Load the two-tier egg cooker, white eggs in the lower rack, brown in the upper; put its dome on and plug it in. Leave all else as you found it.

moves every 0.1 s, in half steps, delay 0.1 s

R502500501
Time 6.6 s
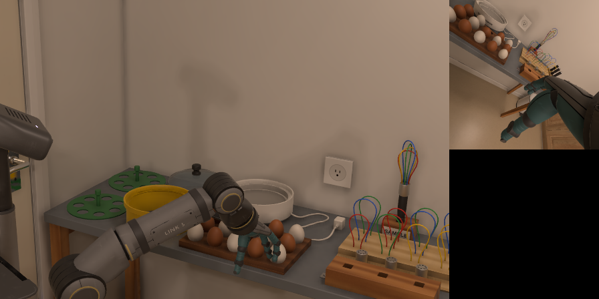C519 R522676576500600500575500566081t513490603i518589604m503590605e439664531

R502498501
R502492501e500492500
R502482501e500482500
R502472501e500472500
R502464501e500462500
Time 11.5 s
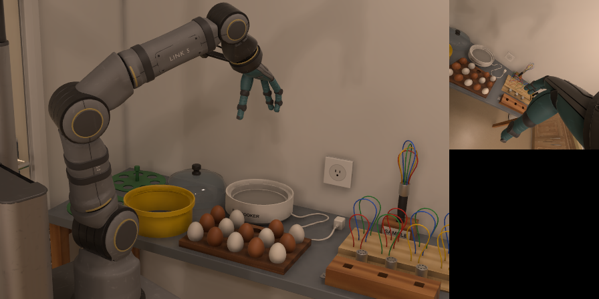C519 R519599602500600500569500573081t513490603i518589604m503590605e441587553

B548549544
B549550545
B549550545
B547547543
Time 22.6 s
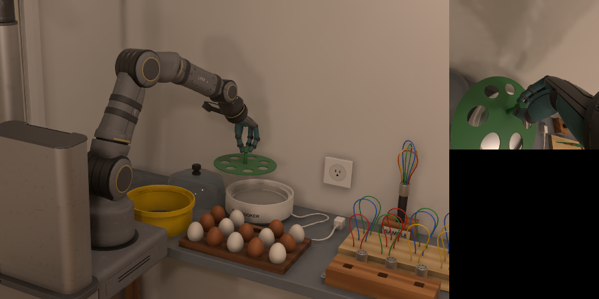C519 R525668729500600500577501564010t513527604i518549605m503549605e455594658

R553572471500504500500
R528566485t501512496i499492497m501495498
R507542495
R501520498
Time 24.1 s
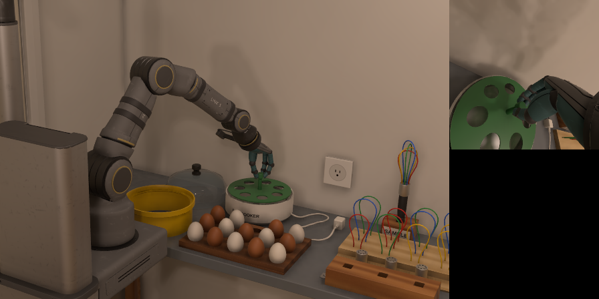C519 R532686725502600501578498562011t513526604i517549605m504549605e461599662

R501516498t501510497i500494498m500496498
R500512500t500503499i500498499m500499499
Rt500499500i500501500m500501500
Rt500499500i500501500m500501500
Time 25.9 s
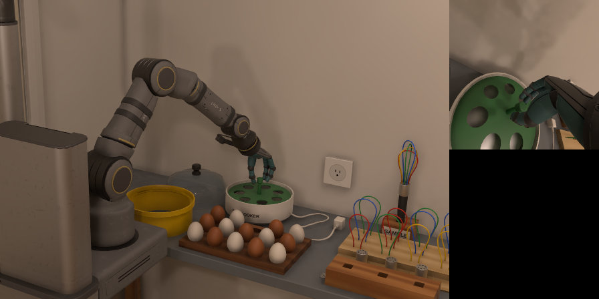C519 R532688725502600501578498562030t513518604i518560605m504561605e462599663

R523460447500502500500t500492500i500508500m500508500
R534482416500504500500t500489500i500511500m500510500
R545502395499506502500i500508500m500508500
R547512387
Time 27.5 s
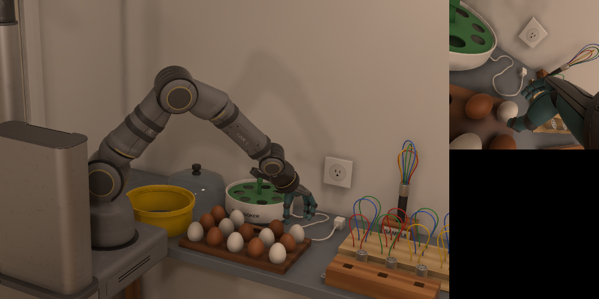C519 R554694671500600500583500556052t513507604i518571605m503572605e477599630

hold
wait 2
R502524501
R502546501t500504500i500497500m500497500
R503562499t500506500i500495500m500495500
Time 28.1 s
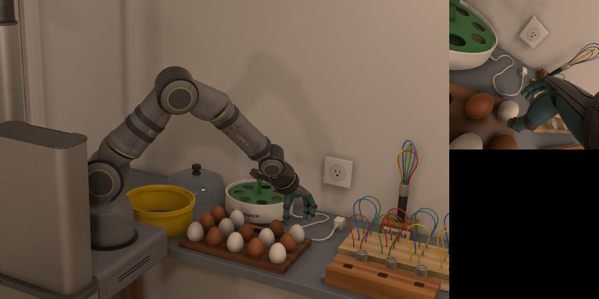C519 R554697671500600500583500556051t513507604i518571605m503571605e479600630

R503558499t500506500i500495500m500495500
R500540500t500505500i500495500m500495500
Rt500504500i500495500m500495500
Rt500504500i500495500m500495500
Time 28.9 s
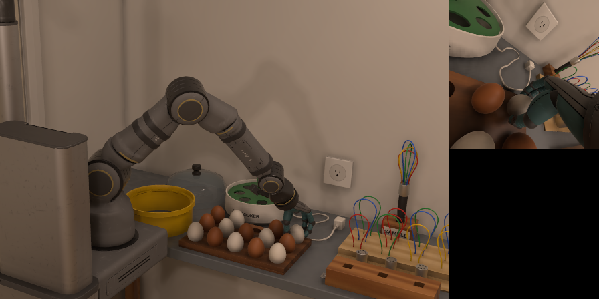C519 R554705671500600500583500556037t513513604i518564605m503563605e483604628

R500496500t501508499i500496499m500498499
R499474502i500496499
R496448507
R485424524t500508499i500494499m500497499
R474416538500496500500t500509499
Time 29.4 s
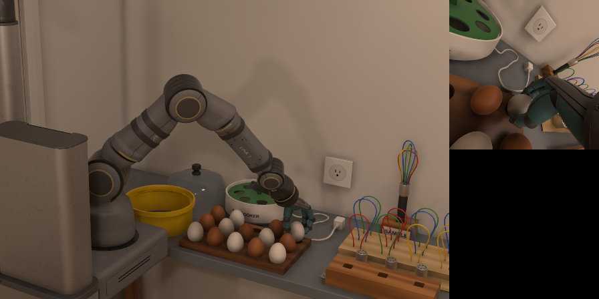C519 R554700671500600500583500556037t513514604i518564605m503563605e479600630

R467430546500482500500t500510499i499493500m500496500
R465452545500468500500t501511498i499493499
R463472550499460502500e490492493
R454478562499458502500m500496499
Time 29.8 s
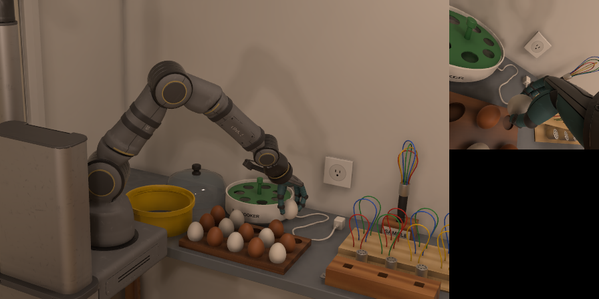C519 R548688679501600500575500566036t512514604i518563605m503563606e473596631

R446478574500458500500
R442478578500458500500
R442480578500458500500
R441480580500456500500
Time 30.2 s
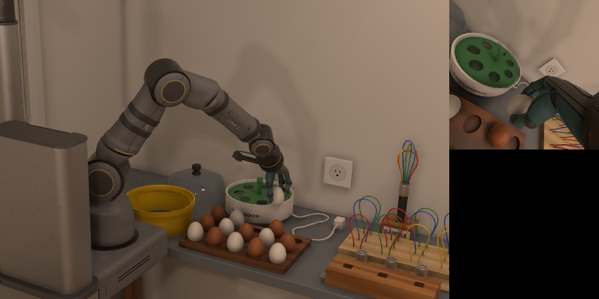C519 R539684691501600500556500583036t513514604i518563605m503562605e471595632

R441480580500456500500
R441480580502458501500
R444482574501458503500
R453486566501460503500
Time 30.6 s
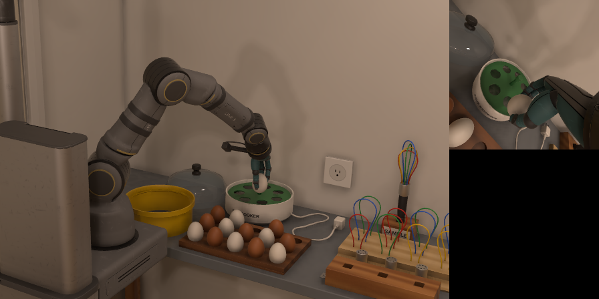C519 R528681706501600500532500595036t513514604i518563605m503562605e472595635

R465500550500472500500
R476516533500486500500
R487518516
hold
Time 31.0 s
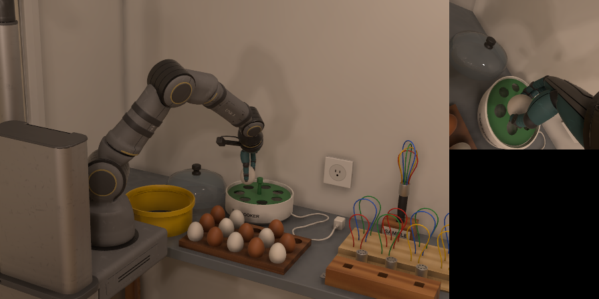C519 R521682714500600500516500599036t513514604i518563605m503562605e474597637

hold
R500500500t500511499
hold
R502504501
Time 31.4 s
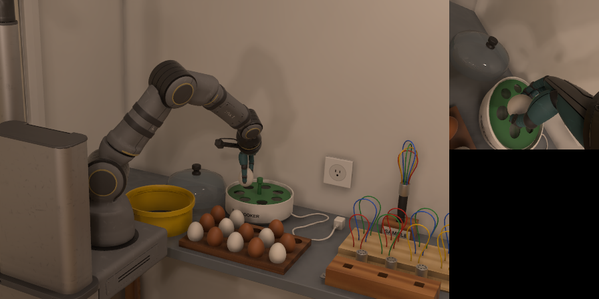C519 R521682714500600500516500599036t512514604i518563605m503562605e475597637

R502522501
R501542503
R499554502
R499552502
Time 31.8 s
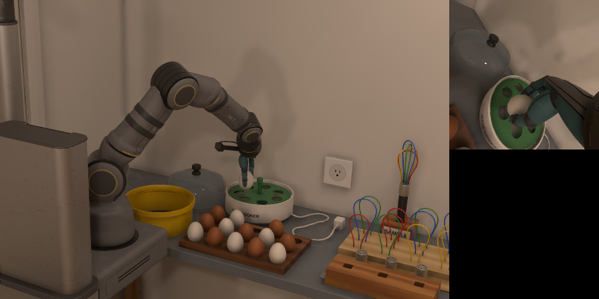C519 R521687715500600500516500599036t512514605i518563605m503562605e478600638

R500540500
R500528500t500508499i500495500m501497499
R502514501t500503500i500498500m500499500
Rt500499500i500501500m500501500
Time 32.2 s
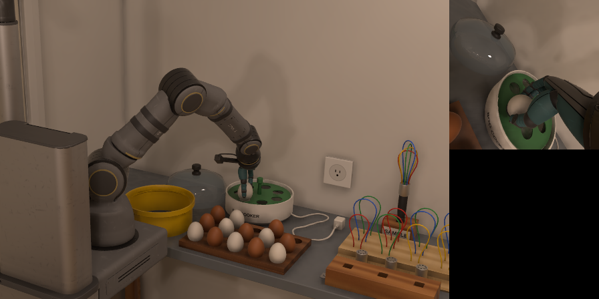C519 R521694715500600500516500599036t512514605i518563605m503563605e481602638

R502502501t500499500m500501500
R500500500t500498500i500502500m500502500
Rt500498500i500503500m500503500
Rt500495500i500506500m500507500
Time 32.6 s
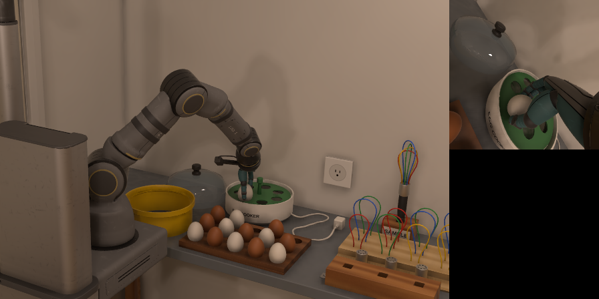C519 R521695715500600500516500599040t512512605i518565605m503564606e481602638

R500500500502498501500t501496500i500504500
Rt501498500i500503500m500504500
hold
hold
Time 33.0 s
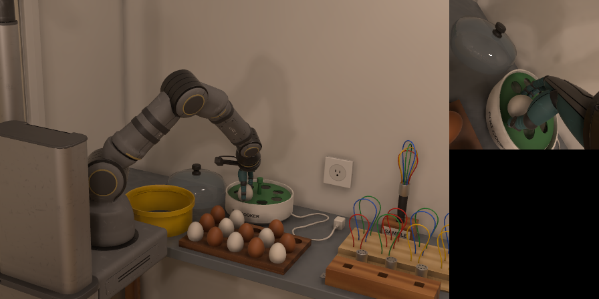C519 R521695715500600500516500599049t513508605i518569605m503570606e481603637

R500476500
R498452495t500499500i500502500m500501500
R491428478
R486424457500498500500
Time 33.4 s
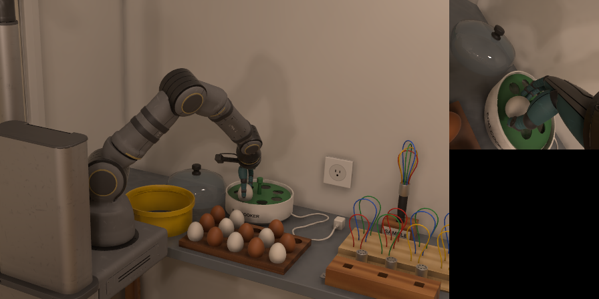C519 R521690714500600501515499599050t513508605i518571605m503571606e477599636

R481442445500486500500
R479470440500472500500
R475500431500464500500
R471518417500460500500
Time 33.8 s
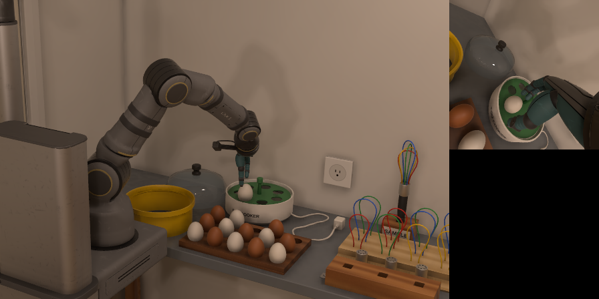C519 R517681704500600501505499600051t513508605i518571605m503571605e472595628

R465530406499460502500
R466534401499460502500
R467536407499462502500
R471534417500466500500
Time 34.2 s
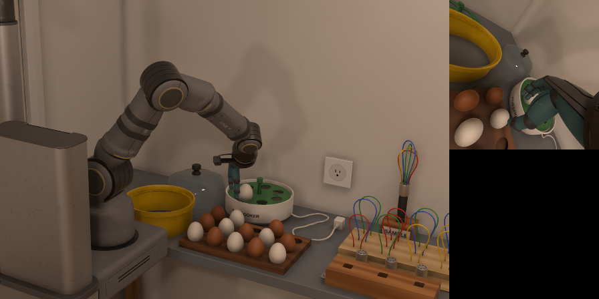C519 R512686688500600501481499598051t513508605i518571605m503571605e470595619

R478538442498476499500
R487538464
R494530486
R497514496499500502500
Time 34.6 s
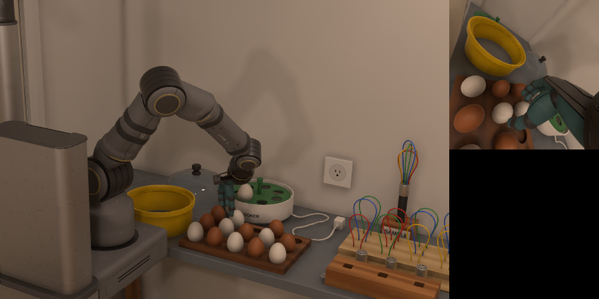C519 R508692678501600501468500595051t513508605i518571605m503571605e472597615

hold
R502500501
hold
R502504501
R502524501
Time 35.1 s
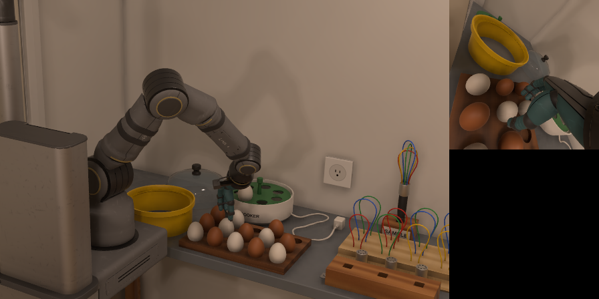C519 R508693677500600500468500595051t513508605i518571605m503571605e472597615

R504546502t500502500i500497500m500497500
R504560502t500504500i500495500m500495500
R504558502t500505500i500495500m500495500
R501540503498500499500i500495500m500495500
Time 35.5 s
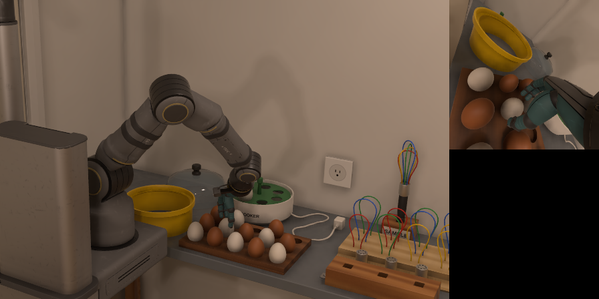C519 R508701677500600500468500595046t513510605i518568605m503568606e478602614

Rt500504500i500495500m500494500
Rt500504500i500495500m500494500
Rt500501500i500498500m500494500
Rt500499500i500501500m500494500
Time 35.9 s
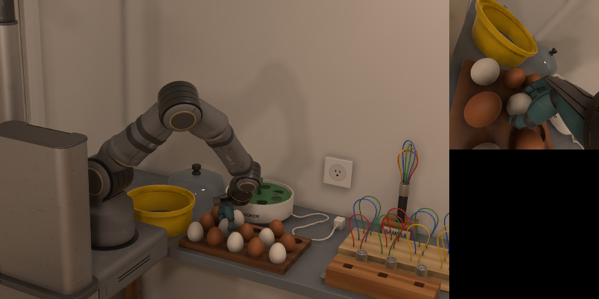C519 R508705678500600500468500595038t513513605i518564605m503562606e480604615

Rt500503499i500498499m500499499
Rt500508499i500495499m500499499
R501496498
R501474503m500498499
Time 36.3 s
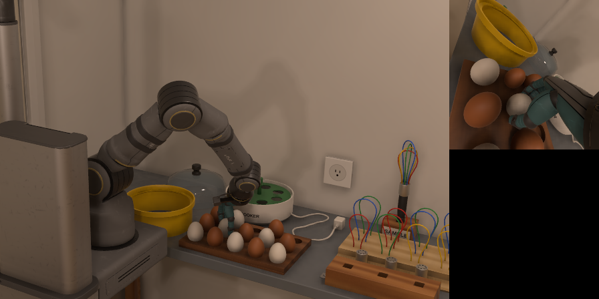C519 R508705678500600500468500595037t513513604i518563605m503561605e480603615

R503450508t501508499
R505424525500502500500t501509499i499494500m501496499
R507414542500504500500
R509426552500516500500t501510499i500493499
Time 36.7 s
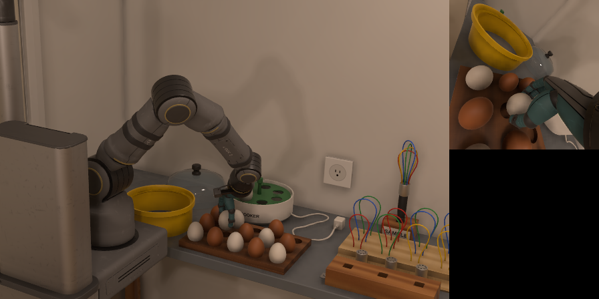C519 R509696680500600500469500595036t513514604i518563605m503561605e474598617

R510448555500530500500t501511498i500492498m500496499
R513466563502540501500t501512498
R514470573502542501500i499493499
R517472585500542500500
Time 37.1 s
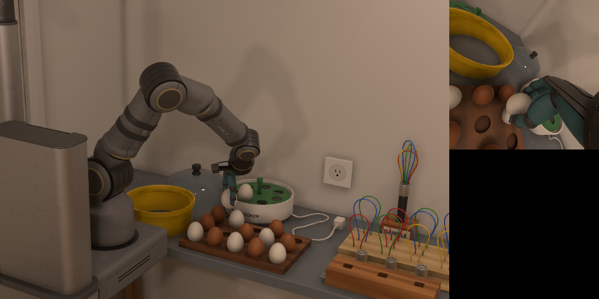C519 R511686690500600500486500599035t513514604i518563605m503560605e470594623

R518470591500542500500
R517472594500542500500
R517470594501542498500
R517472594501542498500
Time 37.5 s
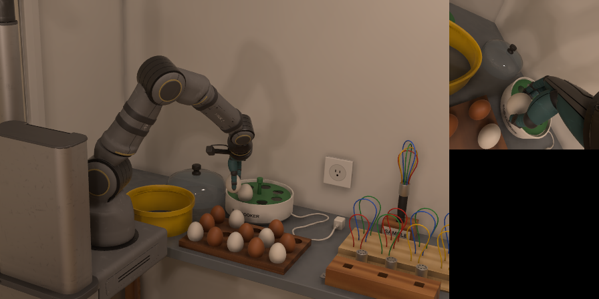C519 R514681706500600499512501599035t513514604i517563605m503560605e468593633

R518472592501542498500
R517484581500538500500
R513498567500532500500
R508520545501522498500
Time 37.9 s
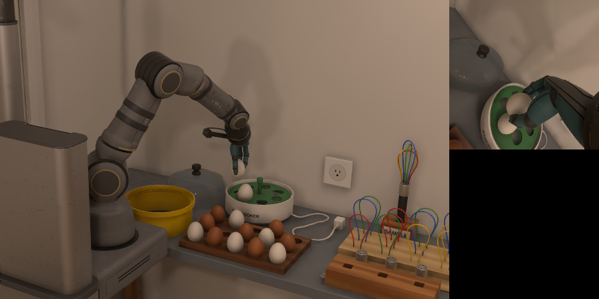C519 R517677722500600499536501593035t513514604i517563605m503560605e466594644

R504534527
R502532510
hold
hold
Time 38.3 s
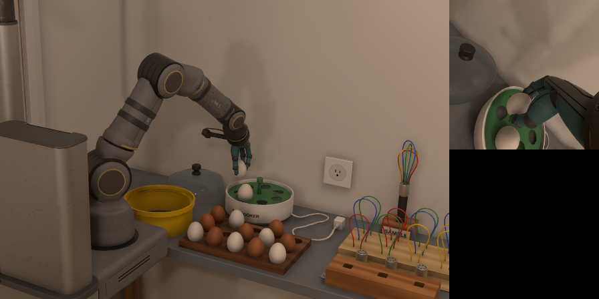C519 R517682727500600500543500590035t513514604i517563605m503560605e468595648

hold
R504522500
R506542501501498503500
R506558501
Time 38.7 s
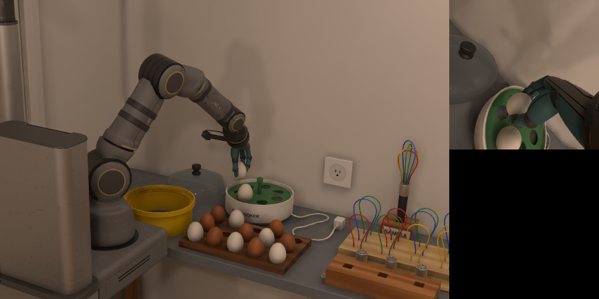C519 R518684726501600500543500590035t513514604i517563605m503560605e470597649

R503554499
R500540500
R498526499t500508499i500494499m500497499
R500514500t500503500i500498500m500499500
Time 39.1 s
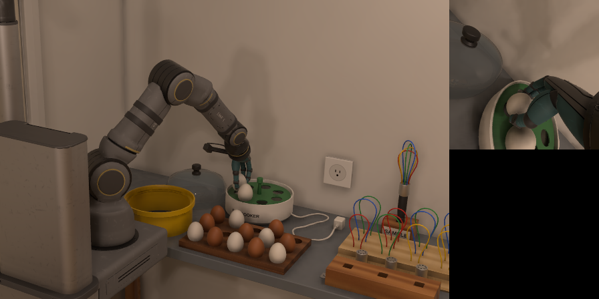C519 R518693727499600500542500591035t513514604i517563605m503560605e474600650

Rt500499500i500501500m500501500
Rt500499500i500502500
Rt500498500i500502500m500502500
Rt500498500i500502500m500503500
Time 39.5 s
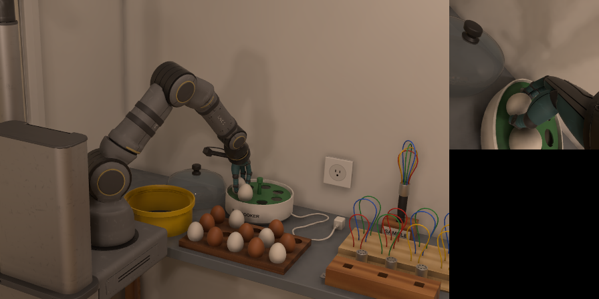C519 R518695727499600500542500591039t513512604i518565605m503562605e474601650

Rt500495500i500505500m500507500
Rt500496500m500507500
R500498500t500498500
R501476498
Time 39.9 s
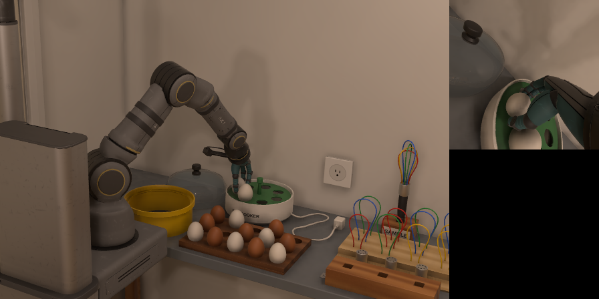C519 R518695727499600500542500591048t513508605i518570606m503568605e474600650

R499450493t500499500i500502500m500503500
R500424470
R498416447
R497434431500486500500
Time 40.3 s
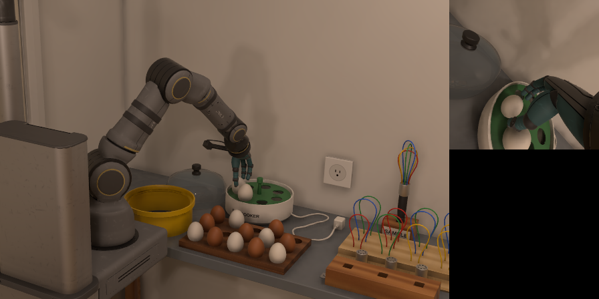C519 R518686724500600500542500591052t513507605i518571606m503571605e469595645

R496464426500470500500
R495494414500460500500
R496510399500458500500
R494518385499458502500
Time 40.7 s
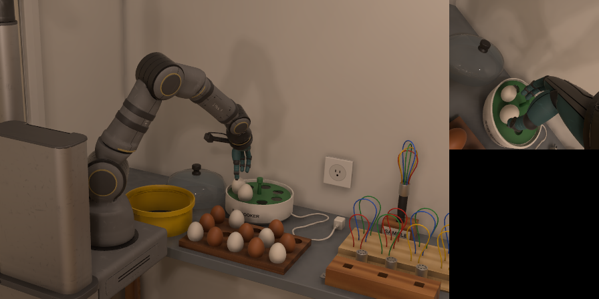C519 R517680709500600500526500597052t513507605i518572605m503572605e468593632

R494522377499458502500
R493524375499460502500
R493524375500460500500
R493524375499460502500
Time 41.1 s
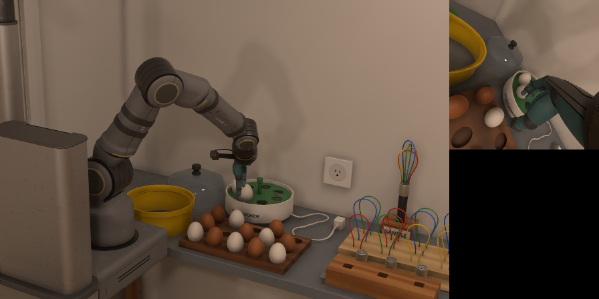C519 R516683688500600500501500600052t513507605i518572605m503572605e468593619

R492524376499460502500
R492524381499460502500
R493524391499462502500
R495530419499472502500
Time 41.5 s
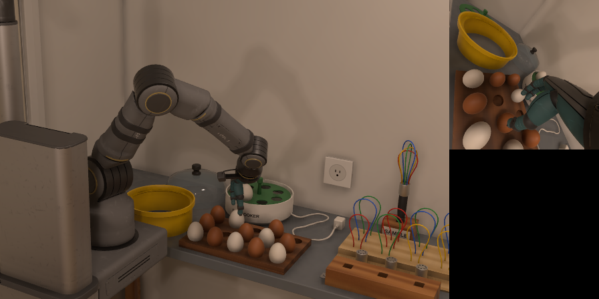C519 R514687666500600501477499597052t513507605i518572605m503572605e467596610

R498538447
R499530475
R500516491
hold
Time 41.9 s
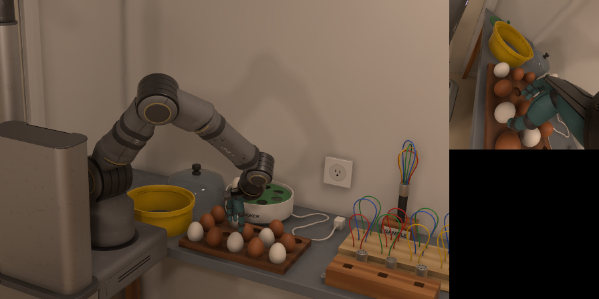C519 R514693657499600501468499595052t513507605i518572605m503572605e469598607

hold
hold
R501526503498498499500
R503550504t500503500i500498500m500497500
R502566505t500505500i500496500m500495500
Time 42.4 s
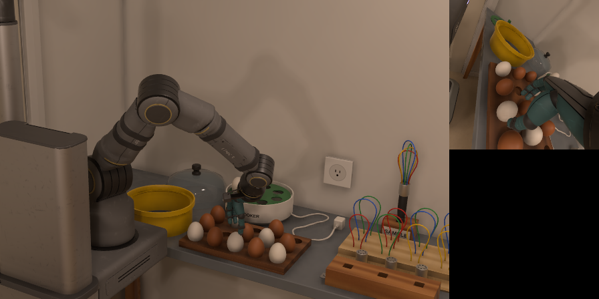C519 R514695657500600500467500594052t513507605i518572605m503572605e472600606

R501560503t500505500i500496500m500495500
R499540502t500505500i500495500m500495500
Rt500504500i500495500m500495500
Rt500504500i500495500m500495500
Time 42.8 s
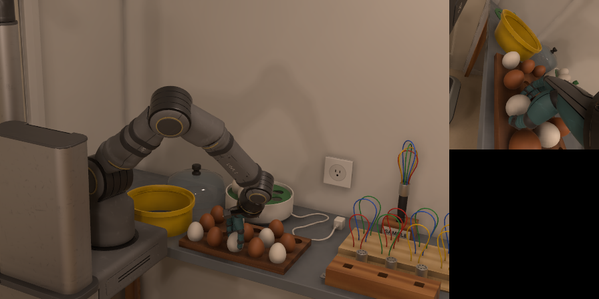C519 R514705657500600500467500594041t513513605i518567606m503566605e476605605

Rt500501500i500494500m500495500
Ri500499500m500499500
R502500501t500505499i500497499m500499499
Rt501510499i500495499m500498499
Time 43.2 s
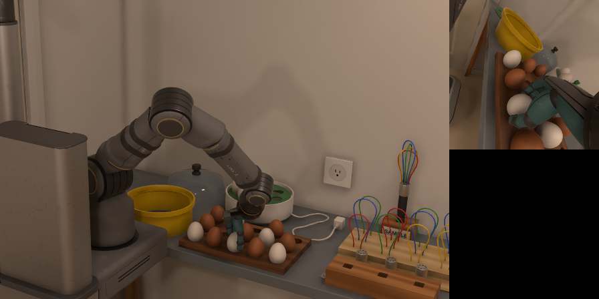C519 R514705657500600500467500594038t513513605i518564606m503563606e476605605

R502496501t501512498i500493499m501497499
R503474504
R504448509t500511498i499492499m500495499
R509424527500502500500
